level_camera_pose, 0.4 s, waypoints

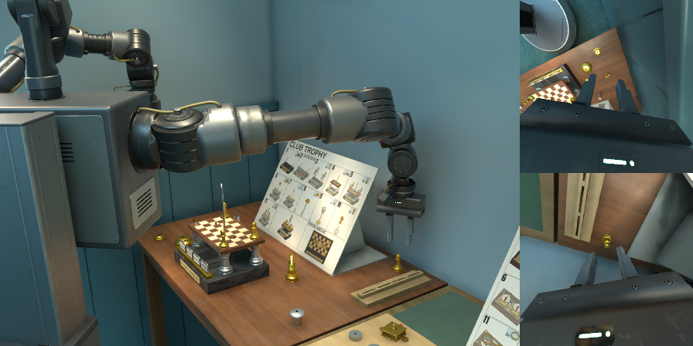R 333 583 1257, 0 100 0, -87 0 49, 37. L -350 361 1555, 0 100 1, 12 -1 99, 37. Base. Camera 674, -1 30 95, 100 4 0
R583646564500600500413500549037 L412590639500600501512499599037 B500500500

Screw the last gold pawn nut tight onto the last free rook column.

R583660565500600500413500549037
